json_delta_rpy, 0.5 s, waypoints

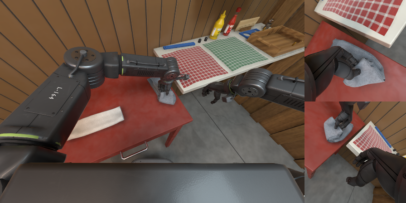R 424 -275 904, -8 -4 -100, 90 42 -9, 39, tips 12 14 104, 18 65 105, 3 66 106, -10 66 102, -24 68 92. L 501 -84 844, -36 -4 -93, -93 -9 36, 5, tips 12 -33 103, 17 -50 105, 4 -50 104, -10 -47 102, -23 -48 92. Base. Head 0 57. Camera 123 -2 1345, 54 0 -84, 0 -100 0

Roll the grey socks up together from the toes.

{"right": {"position": {"x": 0.1, "y": 0.0, "z": -0.2}, "thumb": {"thumb_x": 0.1, "thumb_y": -0.2, "thumb_z": 0.0}, "index": {"index_x": 0.0, "index_y": 0.2, "index_z": 0.0}, "middle": {"middle_x": 0.0, "middle_y": 0.1, "middle_z": 0.0}, "ring": {"ring_x": 0.0, "ring_y": 0.2, "ring_z": 0.0}, "little": {"little_x": 0.0, "little_y": 0.2, "little_z": 0.0}}, "left": {"position": {"x": 16.9, "y": 2.6, "z": -5.8}, "rotation": {"roll": -0.4, "pitch": 3.6, "yaw": 2.5}, "grip": 0.19, "thumb": {"thumb_x": 0.0, "thumb_y": 9.4, "thumb_z": 1.1}, "index": {"index_x": 0.3, "index_y": -5.7, "index_z": 0.1}, "middle": {"middle_x": 0.0, "middle_y": -5.6, "middle_z": 0.5}, "ring": {"ring_x": -0.1, "ring_y": -8.7, "ring_z": 0.4}, "little": {"little_x": -1.1, "little_y": -8.5, "little_z": 0.0}}, "head": {"pan": 0.1, "tilt": 0.0}}
